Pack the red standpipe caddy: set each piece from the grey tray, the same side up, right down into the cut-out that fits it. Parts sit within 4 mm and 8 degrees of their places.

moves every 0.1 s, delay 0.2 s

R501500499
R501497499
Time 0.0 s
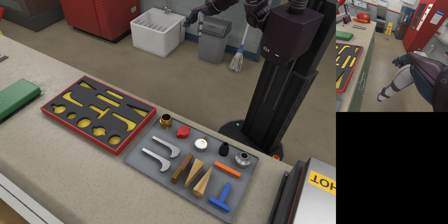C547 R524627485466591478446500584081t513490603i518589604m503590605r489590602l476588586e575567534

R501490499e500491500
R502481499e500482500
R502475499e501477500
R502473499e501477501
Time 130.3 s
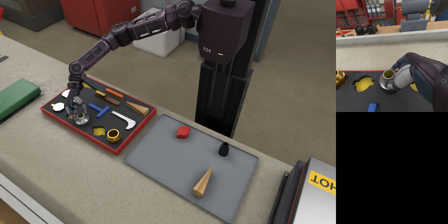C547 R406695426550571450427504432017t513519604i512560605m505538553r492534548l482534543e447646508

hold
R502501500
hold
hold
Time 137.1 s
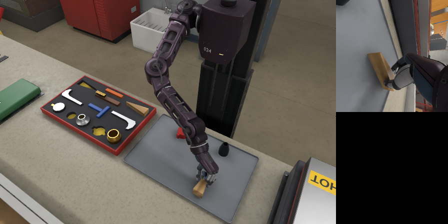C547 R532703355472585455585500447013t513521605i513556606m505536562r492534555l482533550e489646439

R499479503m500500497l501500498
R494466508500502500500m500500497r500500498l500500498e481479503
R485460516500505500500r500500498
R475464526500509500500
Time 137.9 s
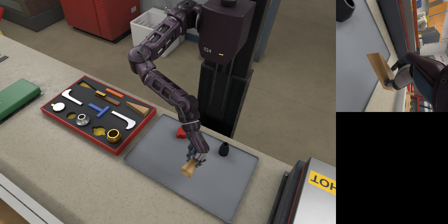C547 R520685366467585459577500437012t513521605i513556605m506537556r492534550l482533546e474637445

R460499540500514501500e469500537
R460500540500514501500
R461500539500513501500
R461500540500513501500
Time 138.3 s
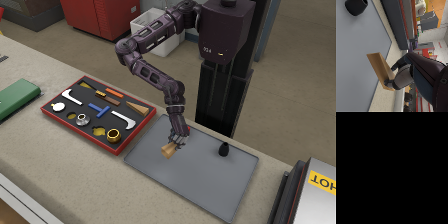C547 R503683382459584465564500423013t513521605i513556605m506537555r491534550l482534546e460637459

R460501540500514501500
R460501540500514501500
R461501540500514501500
R461500539500514502500e487493544
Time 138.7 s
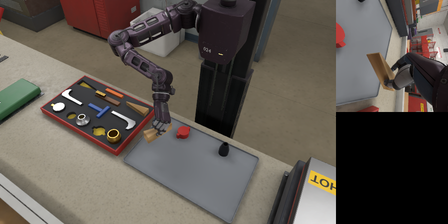C547 R486683398452584473549499413013t513521605i513556605m506537555r491534550l482534546e450638477

R461500539501513502500
R461500538501513501500
R460500539500514501500
R460500539500514501500
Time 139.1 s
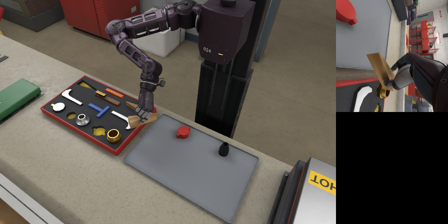C547 R469683415447583482532500405013t513521605i513556605m506537555r491534550l482534546e445636495

R460499539500513501500
R461500538500513501500
R461500538500514501500
R461500538501514501500
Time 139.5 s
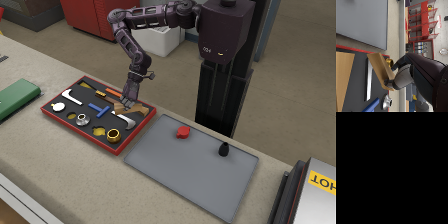C547 R452683431444582492513500401013t513521605i513556605m506537555r491534550l482534546e444633514

R460499538501513502500
R460499538501513502500
R459499539500514501500t501506499l500501499
R460499538500513501500
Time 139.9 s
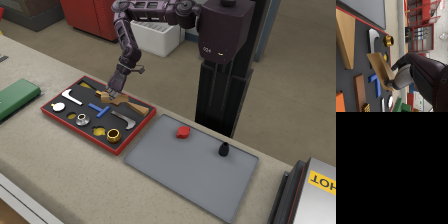C547 R436683448442581504494500400013t513521605i513556605m506537555r491534550l482534546e448628530

R460500538500513501500
R461500538501513501500
R461500538501514501500
R460499538501514502500
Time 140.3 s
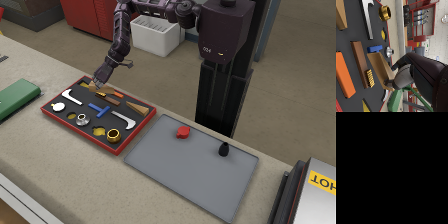C547 R419683464443581515475500403013t513521605i513556605m506537555r491535550l482535545e452623542

R460501538500513502500
R459504538500513501500
R465511533501512501500
R473519525501509501500
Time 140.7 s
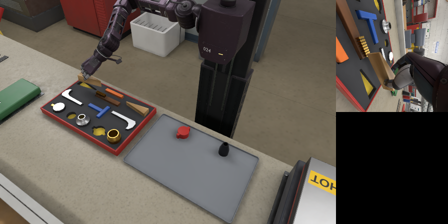C547 R402684480445580526457500409013t513521605i513556605m506537555r491535550l482535545e455619547

R484521515501506501500
R493517507
R500510501
hold
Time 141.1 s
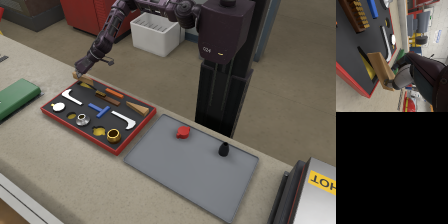C547 R392691490449579533447501415013t513521605i513556605m506537555r491535550l482535545e455620546

hold
hold
R501500499
hold
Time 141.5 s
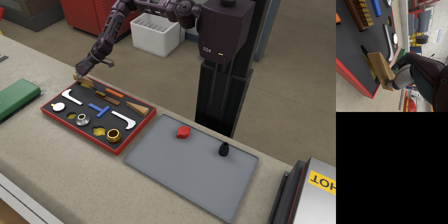C547 R392693490448579533447501415013t513521605i513556605m506537555r491535550l482535545e454621545

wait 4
R501499498
hold
hold
hold
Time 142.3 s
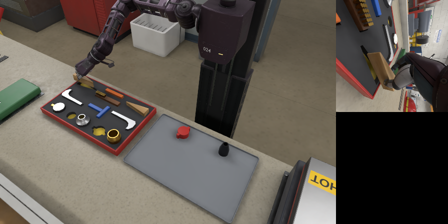C547 R392693490448579533447501415013t513521605i513556605m506537555r491535550l482535545e454621545

R500500499
R500502498501500499500
R500504497
R500505497
R501505498501500500500
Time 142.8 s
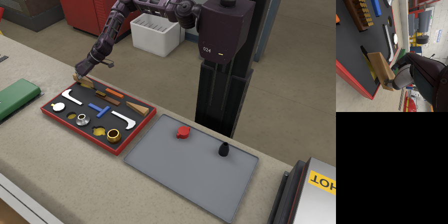C547 R392693490448579533447501415013t513521605i513556605m506537555r491535550l482535545e454621545

R503503498
R505501497
R507500497
R507500497
